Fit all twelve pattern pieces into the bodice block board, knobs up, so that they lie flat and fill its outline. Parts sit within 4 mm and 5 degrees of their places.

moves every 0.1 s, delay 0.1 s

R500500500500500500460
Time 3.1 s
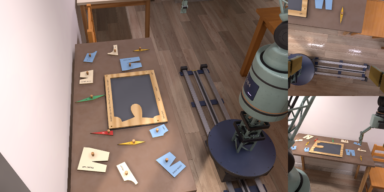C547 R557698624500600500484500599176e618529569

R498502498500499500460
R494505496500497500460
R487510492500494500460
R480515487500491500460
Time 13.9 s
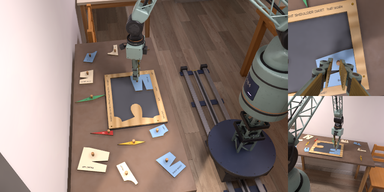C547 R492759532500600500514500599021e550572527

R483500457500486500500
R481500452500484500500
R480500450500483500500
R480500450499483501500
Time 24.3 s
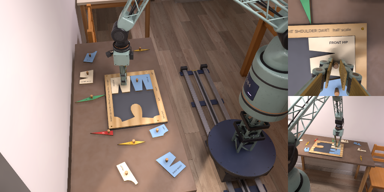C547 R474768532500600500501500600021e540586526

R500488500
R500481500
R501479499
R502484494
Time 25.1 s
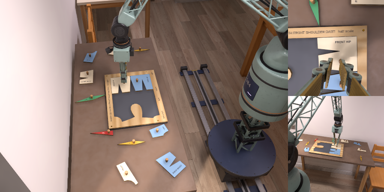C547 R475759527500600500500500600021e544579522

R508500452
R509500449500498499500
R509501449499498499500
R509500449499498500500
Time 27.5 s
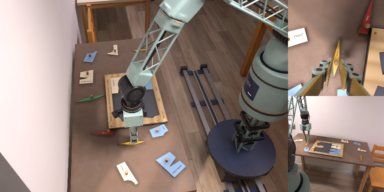C547 R492764429500600500487500599021e554583457

R500505500500500500515
R500510500
R499514500
R500513500
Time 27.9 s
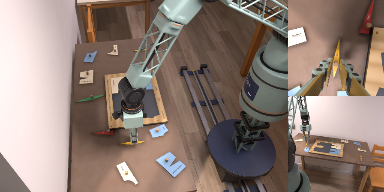C547 R492767429500600500487500599021e553585457

R500510500
R500506500
hold
hold
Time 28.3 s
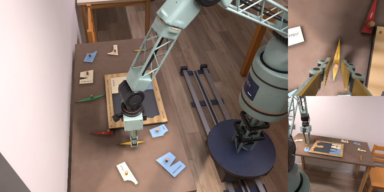C547 R492771429500600500487500599030e551588456

hold
hold
hold
R500500500500500500471
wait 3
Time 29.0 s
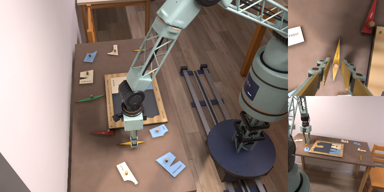C547 R492771429500600500487500599027e551588456

hold
hold
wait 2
R500496500
R500489500
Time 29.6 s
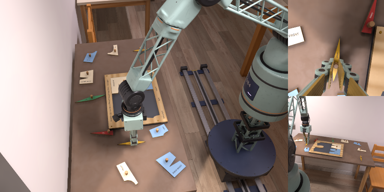C547 R492771429500600500487500599012e551588456

R500481500
R501475500
R501474504500502499500
R502480511500505499500
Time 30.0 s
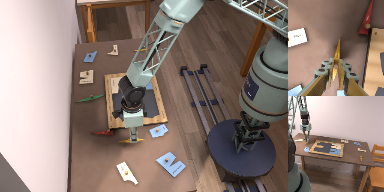C547 R492765429499600500487500599012e554582458

R503489520500510499500
R504496531500516499500
R506499541500520499500
R507501548501523499500
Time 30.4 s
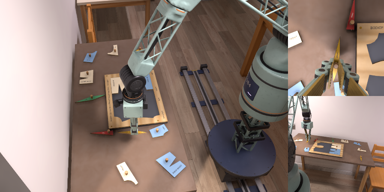C547 R493757438500600500503500600012e556576464

R508499552501526499500
R508500553501526500500
R508500553501526499500
R508499553502526499500
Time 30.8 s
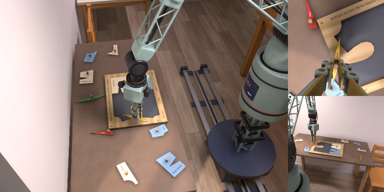C547 R497758460500600499540501592012e555571478

R507500553502526499500
R508501553502526499500
R508500553502527499500
R508499553502527500500
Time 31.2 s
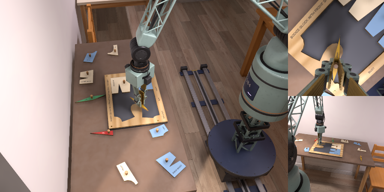C547 R500758484500600499573501569012e554568494

R508500551502525500500
R507500549501524499500
R506501543501521499500
R505503533502516499500
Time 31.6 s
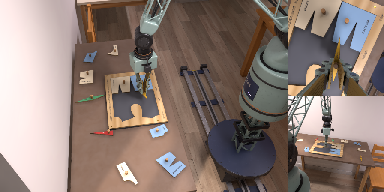C547 R503757504500600499592501539012e554566509

R503507521502511499500
R501512511502506500500
R500515504
R500514501
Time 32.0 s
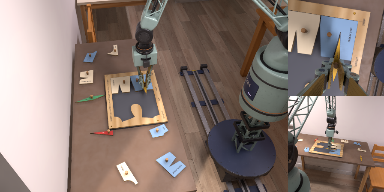C547 R505760517501600499598499518012e552568517

R500511500
R500507499500500500500
hold
R500500500
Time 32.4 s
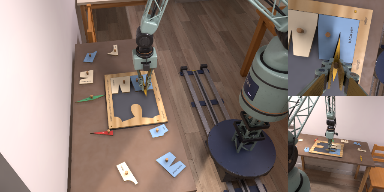C547 R505765517501600500599499517012e549572516

hold
hold
hold
R499501500
R499503500
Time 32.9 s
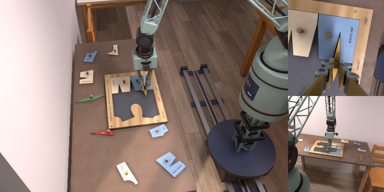C547 R505766517500600500599500517012e549572516

R500504500
R500504500
R500504501500500501500
R499504503
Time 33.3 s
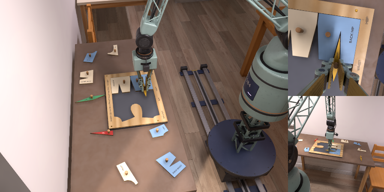C547 R505767517500600500599500517012e548573516

R500502503
R500501503
R500501502
R499502502
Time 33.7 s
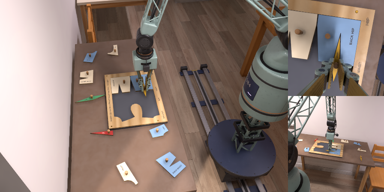C547 R505768518500600500599500517012e548573517

hold
hold
hold
R500500500500500500510
R500500500500500500509
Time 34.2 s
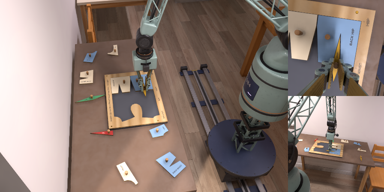C547 R504768519500600500599500517012e547574518

hold
hold
R500499500
R500493500
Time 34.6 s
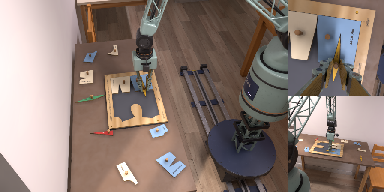C547 R504769519500600500599500517021e547574518

R500487500
R501481500
R500480501
R499485507500497499500
